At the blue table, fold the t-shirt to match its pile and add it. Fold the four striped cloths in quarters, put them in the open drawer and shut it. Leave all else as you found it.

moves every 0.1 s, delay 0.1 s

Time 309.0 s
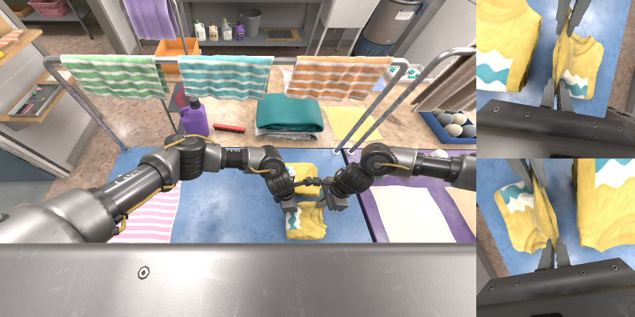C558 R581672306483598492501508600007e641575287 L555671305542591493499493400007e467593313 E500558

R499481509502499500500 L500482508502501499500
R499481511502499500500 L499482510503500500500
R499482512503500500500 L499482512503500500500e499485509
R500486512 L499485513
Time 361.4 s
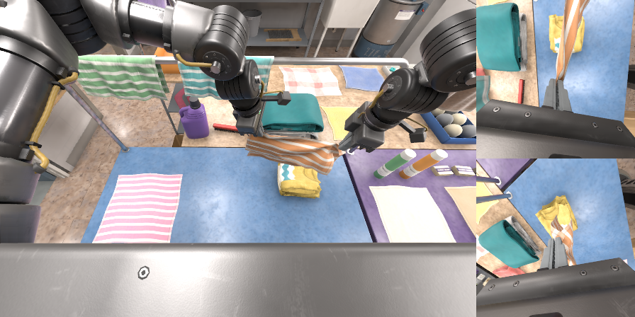C558 R576604326495599514465511407002e632509296 L518604340532594516472525407002e438520329 E500558

R482521484495513503500e491518518 L489521507505513502500
R480520481495513503500 L489520508505513503500
R478520479494513503500 L489519508506513503500
R475519478494513503500 L491519508506514503500
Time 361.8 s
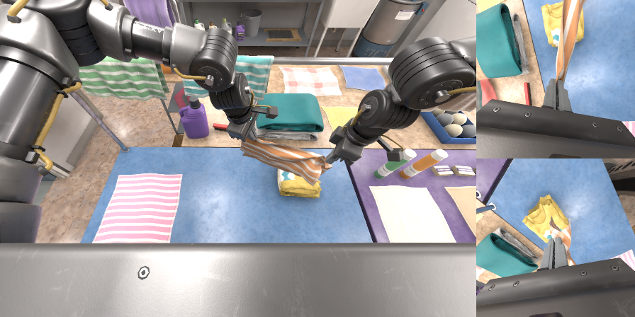C558 R569613320493599507449503414002e628516304 L513613344531594517455530416002e435525331 E500558

R474518477495513503500 L492519508505514502500
R474517476495513503500 L495518509505513502500
R474517477495513503500 L497517508506513502500
R475517477495513503500 L500516507506513503500
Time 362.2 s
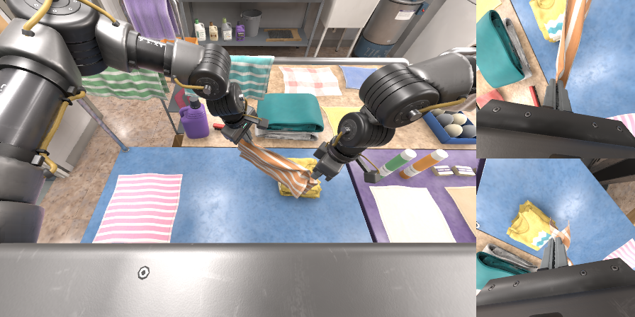C558 R558620310490599501434494425002e620522312 L511621347531593518439534429002e433530331 E500558

R476517479495513503500e476514518 L501517506505513503500
R477517480495514502500 L504517505505514503500
R477516482495516501500 L505516504506515503500
R477516483495517500500 L507515504506516504500e514502500
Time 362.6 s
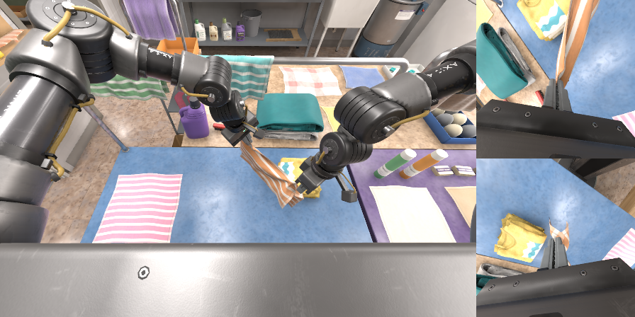C558 R548628302486599497421487440002e610528320 L511628350531593519425536445002e435534332 E500558

R478515484495517500500 L507515503506516504500e516503500
R479514485495517500500 L509513502505516504500
R479513486496517500500 L510513501505515504500
R479512488496516500500 L510513500505515504500
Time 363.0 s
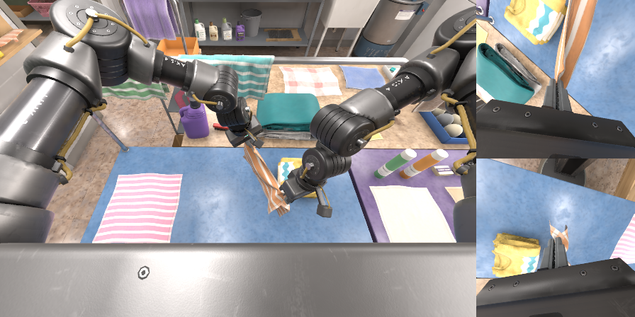C558 R539634296485599493409484462002e597534327 L515633351530593519412535467002e441536332 E500558

R480512489496515500500 L510512499505514504500
R481511490496514500500 L511510498505513504500
R482510491497513500500 L511510498504512503500
R483509492497512500500 L511509498504512503500
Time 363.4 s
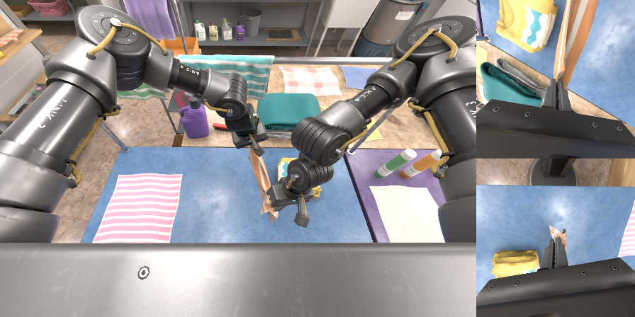C558 R531638292484598491403483483002e587540330 L519638350529594519406531487002e448538332 E500558

R484509494497512500500 L510509497504511503500
R485508495497511500500 L510508496504509502500
R487507495498509500500e484506502 L509507496503508502500
R493504497499505500500 L505504498502505501500e505505500
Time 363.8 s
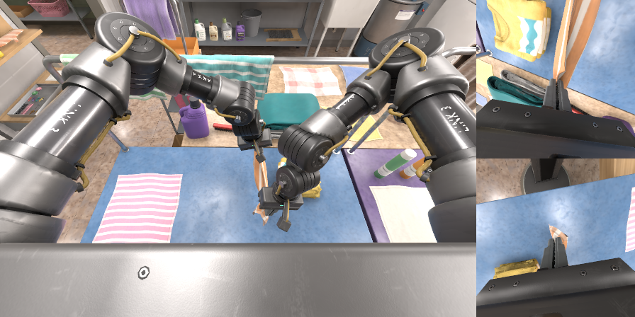C558 R525642289483598490402483500002e579545332 L523642349528594520404528503002e453540331 E500558

L502501499e501503500
Le499501500
L500500500500500500500
hold
